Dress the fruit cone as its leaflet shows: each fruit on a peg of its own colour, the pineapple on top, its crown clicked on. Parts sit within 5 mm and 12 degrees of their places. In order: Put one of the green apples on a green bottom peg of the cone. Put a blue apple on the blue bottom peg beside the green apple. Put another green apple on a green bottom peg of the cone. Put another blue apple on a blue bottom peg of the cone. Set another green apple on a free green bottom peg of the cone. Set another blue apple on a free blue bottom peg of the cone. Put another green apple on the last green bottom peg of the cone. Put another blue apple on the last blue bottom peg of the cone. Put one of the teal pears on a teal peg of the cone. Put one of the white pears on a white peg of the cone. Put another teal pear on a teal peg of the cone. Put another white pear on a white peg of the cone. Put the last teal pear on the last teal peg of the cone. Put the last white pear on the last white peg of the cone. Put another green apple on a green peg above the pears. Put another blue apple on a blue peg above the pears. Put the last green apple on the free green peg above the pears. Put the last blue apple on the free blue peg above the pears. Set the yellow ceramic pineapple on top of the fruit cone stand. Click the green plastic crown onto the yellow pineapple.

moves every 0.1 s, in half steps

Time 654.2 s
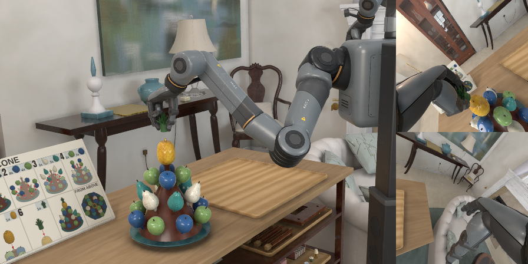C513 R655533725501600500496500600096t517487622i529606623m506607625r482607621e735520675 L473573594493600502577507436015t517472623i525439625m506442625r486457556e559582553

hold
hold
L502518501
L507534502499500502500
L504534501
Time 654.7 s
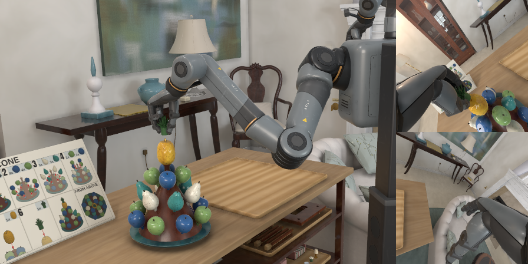C513 R655533725501600500496500600096t517487622i529606623m506607625r482607621e735520675 L473576594492600502577507436015t517472623i525439625m506442625r486457556e561584553

L502526499
L500524500
L500524500
L500522500
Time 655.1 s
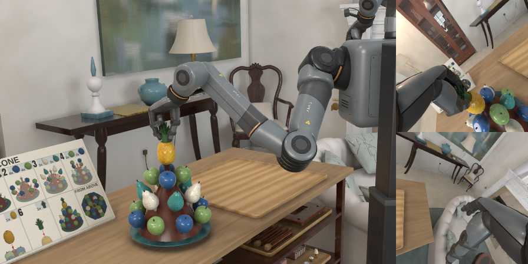C513 R655533724501600500495500600096t517487622i529606623m506607625r482607621e735520675 L473581594491600502576508436015t517472623i525439625m506442625r486457556e564586554

L502522499t504474491i499516494m500512494
Lt504471489i499518493m500514493
Lt505468487i498520492m500515492
L498520499t505467486m500516492
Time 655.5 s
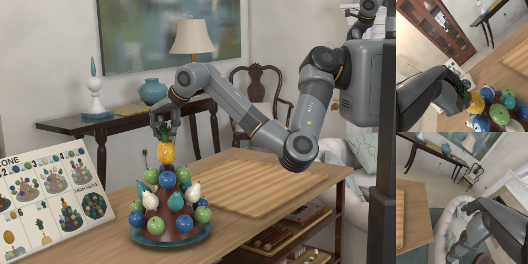C513 R656533724501600500495500600096t517487622i529606623m506607625r482607621e735520675 L473581594490600502576508436014t517472623i525440625m506442624r486457556e564586554

hold
L500520500
L500518500
L499504498
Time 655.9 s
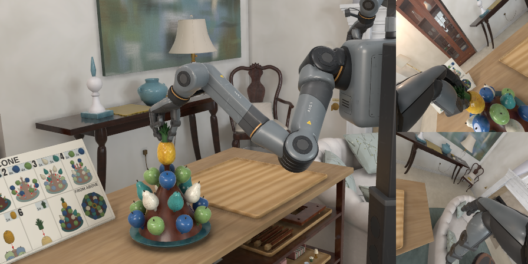C513 R656533724501600500495500600096t517487622i529606623m506607625r482607621e735520675 L473581594491600502576508436014t517472623i525440625m506442624r486457556e564586554

L499490498
L500486500501500498500
L504486499
Lt504473490i499517493m500512494
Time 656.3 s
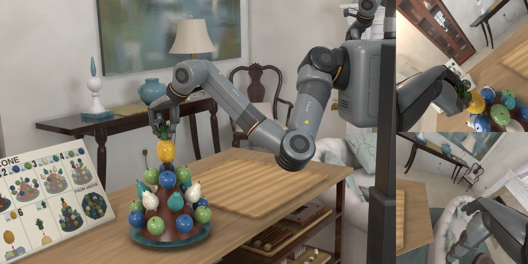C513 R655533724501600500495500600096t517487622i529606623m506607625r482607621e735520675 L473579594492600502576508436014t517472623i525440625m506442624r486457556e563585554

Lt504475492i499516494m500511495
Lt504472490i499518493m500513494
Lt504468487i498520492m500515492
L502502499t504466486
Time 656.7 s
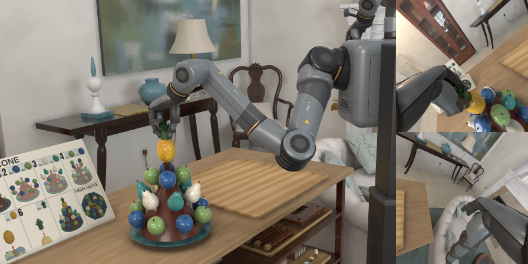C513 R655533725501600500495500600096t517487622i529606623m506607625r482607621e735520675 L473578594492600502576508436014t517472623i525440625m506443624r486457556e563585554

L502506501t503473490i499517493m500512494
L502510501
L500510500t504470488i498519492m500514493
L500508500t505466486i498520492m500515492
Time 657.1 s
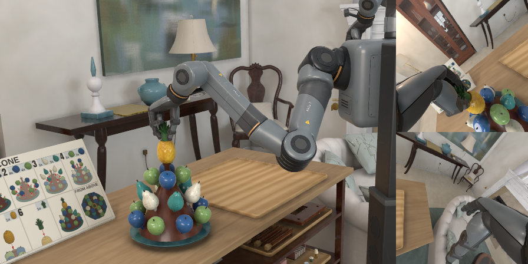C513 R655533725501600500495500600096t517487622i529606623m506607625r482607621e735520675 L473580594492600502576508436014t517472623i525440625m506443624r486457556e563585554

hold
Lt504473490i499517493m500512494
Lt503476492i499515494m500510495
Lt503475491i499516494m500511495
Lt502479494i499513496m500509496
Lt501493499i500505499m500503499
Lt500501500i500499500m500499500
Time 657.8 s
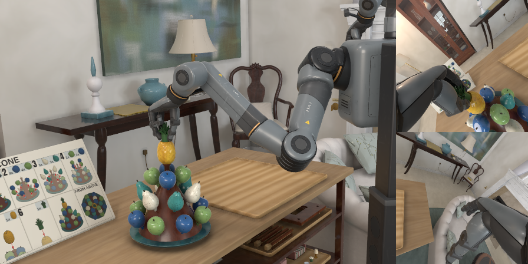C513 R655533724501600500495500600096t517487622i529606623m506607625r482607621e735520675 L473580594492600502576508436016t517473623i525439625m506442625r486457556e563585554

Lt500501500
Lt500501500i500498500m500498500
Lt500501500i500498500m500498500
Lt500505500i501493500m500493500r500501502
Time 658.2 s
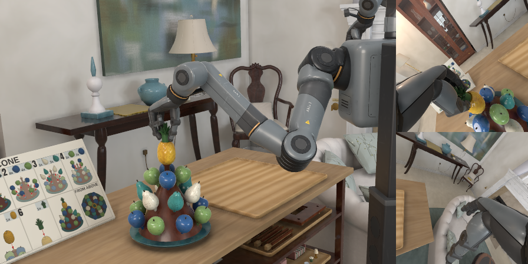C513 R655533725501600500496500600096t517487622i529606623m506607625r482607621e735520675 L473580594492600502576507436021t517475623i525436625m506439625r486457556e563585554

Lt500510500i501487500m500485500r500502505
Lt500514500i501485500m500482500r500503506
Lt500516500i502484500m500481500r500502507
Lt500510500r500501505
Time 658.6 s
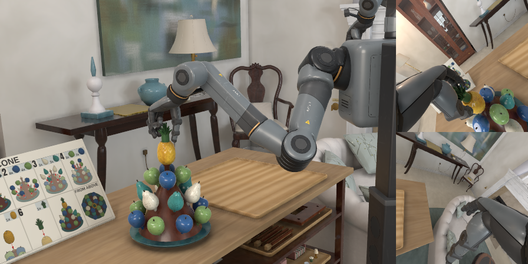C513 R655533725501600500496500600096t517487622i529606623m506607625r482607621e735520675 L473580594492600502576507436057t517491624i527418625m506418625r487460564e563585554

Lt500503500
Lr500500502
Lt500499500
L502498499
L503478503
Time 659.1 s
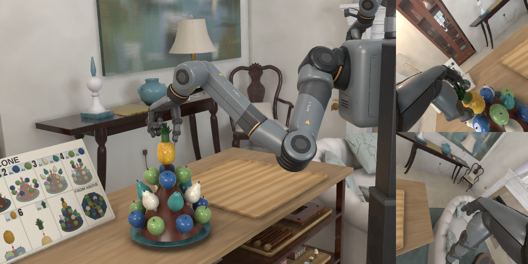C513 R655533725501600500496500600096t517487622i529606623m506607625r482607621e735520675 L473580594492600502576507436061t517492623i527414625m506414625r487460567e563585554

L505456511500504500500
L517456535500512500500
L530472558500520500500
L539502577500526500500
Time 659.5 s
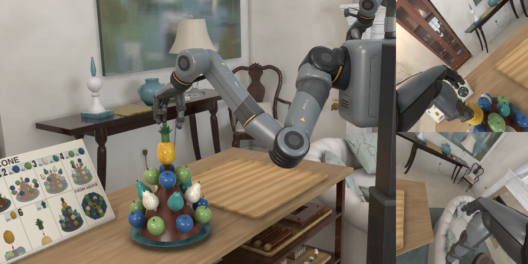C513 R655533724501600500495500600096t517487622i529606623m506607625r482607621e735520675 L478571603492600503569508428061t517492623i527414625m506414625r487460567e558582554

L542526582500530500500
L543540584499530498500
L543542584499530498500
L543540584502530499500
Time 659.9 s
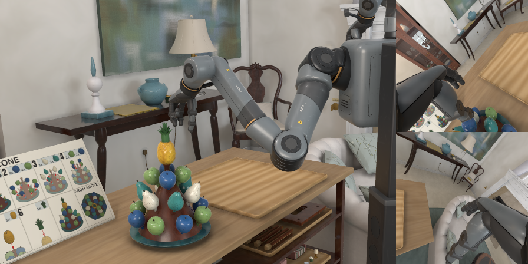C513 R655533725501600500496500600096t517487622i529606623m506607625r482607621e735520675 L488579622494600504551507414061t517492623i527414625m506414625r487460567e559586557

L543540584502530499500e496518526
L541540584500528500500
L541540584500530500500
L542540582502530499500
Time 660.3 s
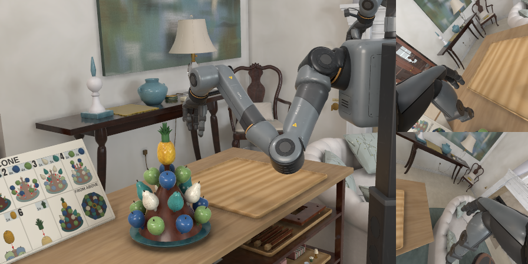C513 R655533725501600500496500600096t517487622i529606623m506607625r482607621e735520675 L497588641495600506530507405061t517492623i527414625m506414625r487460567e558589562

L539540577502528499500
L530534558500522500500
L520528538500516500500
L511516518
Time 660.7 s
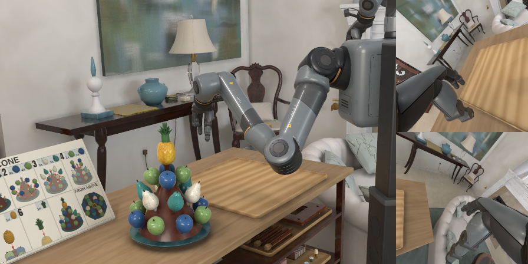C513 R655533725501600500496500600096t517487622i529606623m506607625r482607621e735520675 L503594652496600506515507401061t517492623i527414625m506414625r487460567e557591566

hold
hold
hold
hold
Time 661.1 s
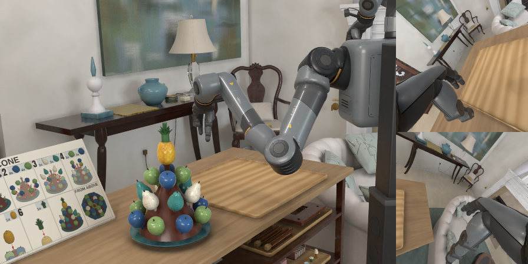C513 R655533724501600500496500600096t517487622i529606623m506607625r482607621e735520675 L504594652496600506515507401061t517492623i527414625m506414625r487460567e557591566

hold
hold
hold
hold
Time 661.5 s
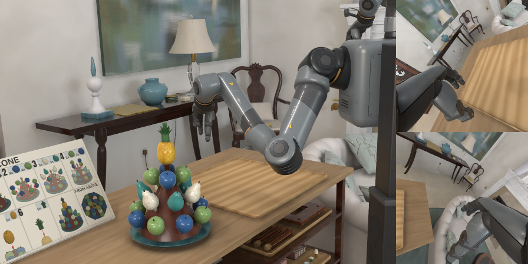C513 R655533725501600500495500600096t517487622i529606623m506607625r482607621e735520675 L504594652496600506516507401061t517492623i527414625m506414625r487460567e557591566

hold
